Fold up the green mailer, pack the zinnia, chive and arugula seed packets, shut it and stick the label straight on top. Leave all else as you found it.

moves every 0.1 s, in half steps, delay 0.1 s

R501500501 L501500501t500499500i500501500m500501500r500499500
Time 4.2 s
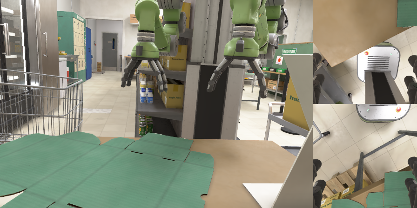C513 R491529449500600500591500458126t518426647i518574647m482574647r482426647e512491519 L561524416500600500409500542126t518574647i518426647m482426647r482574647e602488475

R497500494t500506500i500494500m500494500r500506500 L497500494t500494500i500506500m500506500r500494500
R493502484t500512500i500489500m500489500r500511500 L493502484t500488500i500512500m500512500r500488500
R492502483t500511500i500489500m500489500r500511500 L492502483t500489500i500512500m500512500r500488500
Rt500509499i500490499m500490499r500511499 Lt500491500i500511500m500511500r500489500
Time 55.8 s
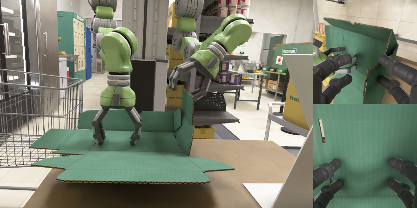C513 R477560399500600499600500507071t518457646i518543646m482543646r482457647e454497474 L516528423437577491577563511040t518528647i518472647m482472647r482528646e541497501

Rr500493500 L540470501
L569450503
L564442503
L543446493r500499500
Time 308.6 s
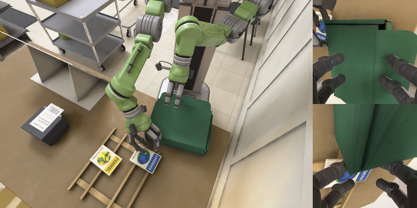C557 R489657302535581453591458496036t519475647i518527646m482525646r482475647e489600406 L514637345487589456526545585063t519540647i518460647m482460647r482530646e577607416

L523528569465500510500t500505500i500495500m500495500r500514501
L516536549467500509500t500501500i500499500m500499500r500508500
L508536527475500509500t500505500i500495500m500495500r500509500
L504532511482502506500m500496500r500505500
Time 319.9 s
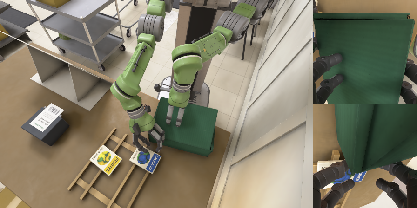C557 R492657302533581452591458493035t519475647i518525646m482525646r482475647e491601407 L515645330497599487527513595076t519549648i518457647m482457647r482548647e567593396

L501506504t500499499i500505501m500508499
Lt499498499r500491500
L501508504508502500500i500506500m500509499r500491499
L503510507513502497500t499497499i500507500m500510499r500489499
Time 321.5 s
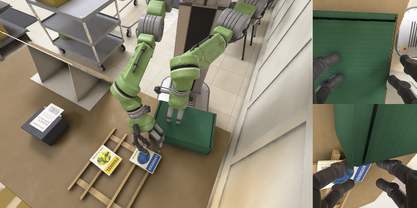C557 R492657302533581452591458493035t519475647i518525647m482525646r482475647e491601407 L517649336502600506528493596093t518561647i518451647m482455648r482547647e565588392

L503506503504500499500t500495500i500496500m500489499
Li500495500m500496499
Li500495500r500502500
Li500494500
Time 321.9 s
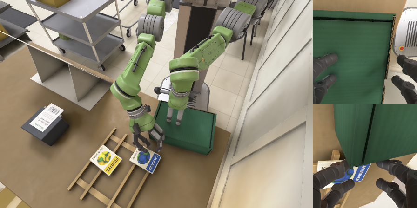C557 R492657302533581452591458493035t519475647i518525647m482525646r482475647e491601407 L517648336503600508528492596088t518555647i518450647m482445646r482554646e564588391

Lt500498499i500494499m500502500r500499500
R493480494498494502500 L503486503499502504500t500498500r500499500
R481452485495488503500t500501500i500499500m500499500r500501500 L505458503496506509500i500496499
R473436492492478506500 L502444502490510518500t500498500i500503500m500503500r500497500
R476436507490470510500i500498500 L498452508486514526500t500493500i500513500m500511500r500489500
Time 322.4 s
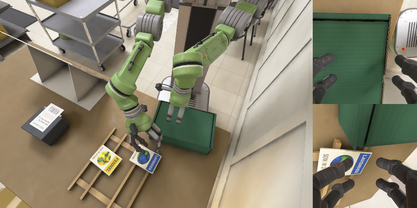C557 R489649299536580452592460502033t519475647i518525647m482525646r482475647e489597404 L517642336496600504532498595090t518552647i518446646m482447646r482553646e568588394

R483442523487466511500t500502499i500496499m500497499r500503499 L490464516483516529500t500497500i500503500m500503500r500497500
R485446531488464509500t500501500i500499500m500500501r500501500 L479468520481516529500t500496500i500507500m500507500r500493500
R485450538488462509500t500502500i500497500m500498500r500502500 L470472522481516529500t500504500i500501500m500501500r500499500
R485454540488464509500t500507498i500490497m500490497r500510497 L464476523481516529500t500499500i500503500m500503500r500497500
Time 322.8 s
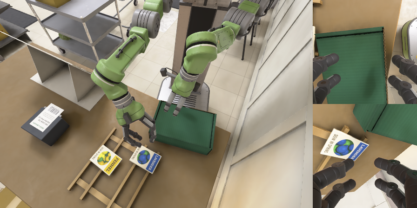C557 R485638305542579454591469529030t519477646i518522647m482524647r482477646e485595406 L512635339476597492541518590078t518548647i518454646m482454646r482545646e574594403

R486458542490464510500t500502500i500499500m500497500r500502500 L461480526481516529500t500497500i500503500m500503500r500497500
R486458542490464510500t500505499i500493498m500492498r500507498 L459482528481516529500t500494500i500504500m500504500r500496500
R487458540487462511500t500498502i500503502m500503502r500497502 L459486528481516529500t500495500i500505500m500505500r500495500
R485462538487462511500t500501500i500498500m500498500r500502500 L458490529481516530500t500496500i500505500m500505500r500495500
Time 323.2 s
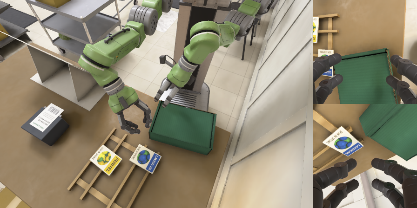C557 R482629314547578459582480554019t519482646i518516645m482517645r482483645e483593409 L503631344456588483545538581070t518544647i518458646m482458646r482542646e579601410

R484464533490462510500t500499501i500502501m500502501r500497501 L461492528481516530500t500496500i500505500m500505500r500495500
R483464529490464510500t500503499i500497499m500497499r500503499 L466498523481516529500t500495500i500505500m500505500r500495500
R483466529488464509500t500500501i500501501m500501501r500499501 L468500522481516529500t500495500i500505500m500505500r500495500
R481468529488464509500t500502499i500497499m500497499r500503499 L470502522483516531500t500495500i500505500m500505500r500496500
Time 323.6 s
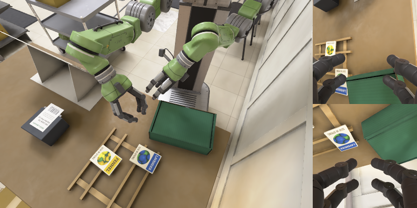C557 R478622320551579465566491575019t519482646i518516646m482517646r482483646e480590410 L494630349437574478544558569059t518539647i518464647m482464647r482536647e584608417

R482468527488464509500t500499501i500501501m500501501r500498501 L470502522483516531500t500495500i500505500m500505500r500495500
R482470527488464509500t500503499i500496499m500496499r500503499 L471504520481516530500t500495500i500504500m500505500r500496500
R482472527487464511500t500508497i500488496m500489496r500511496 L471506518479516530500t500495500i500505500m500505500r500495500
R482472527489462512500t500503500i500498500m500498500r500502500 L471506518481516530500t500495500i500505500m500504500r500495500
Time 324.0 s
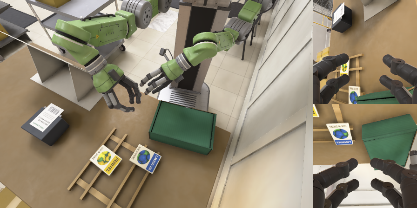C557 R474617325553579470547501588016t519483646i518515646m482516646r482483646e478587409 L488630353422558478538573557049t518534647i518468647m482468647r482532647e587613421

R480474524490462510500t500502500i500498500m500498500r500502500 L471508518481516529500t500495500i500505500m500505500r500495500
R480476524488464509500t500496502i500505503m500505503r500495503 L473510518481516529500t500498500i500502500m500502500r500498500
R486486517492474508500t500501500i500498500m500499500r500501500 L473512520481518530500t500491498i500512497m500512497r500488497
R496492509t500507497i500489496m500489496r500510496 L473514518481518530500t500496500i500503500m500503500r500497500
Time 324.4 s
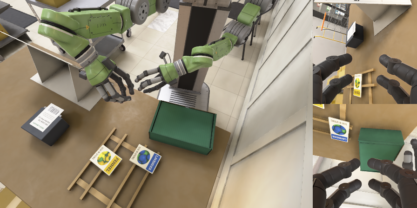C557 R470612330554581478521513597011t519485646i518512646m482514646r482486646e474581408 L480632357408535482526588540037t518527646i518474646m482474646r482526646e590620424

R502496502500498500500t500500501i500502501m500501501r500500501 L471518518481516530500t500495500i500504500m500504500r500496500
Rr500497502 L472518516481516529500t500500501i500499501m500499501r500501501
Rt500496502 L483514512485510521500t500493498i500511497m500511497r500489497
Ri500504501 L495506505t500498500i500501500m500501500r500499500
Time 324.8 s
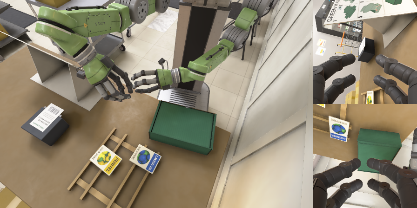C557 R469612330554581479520513597011t519486647i518513647m482513647r482487646e474580408 L475635360402515488512596527027t518522646i518479646m482479646r482521646e589625423

Rm500501500 L501500504t500492498i500509498m500509498r500491498
Lt500501501i500496502m500496502r500504502
Lt500502501
hold
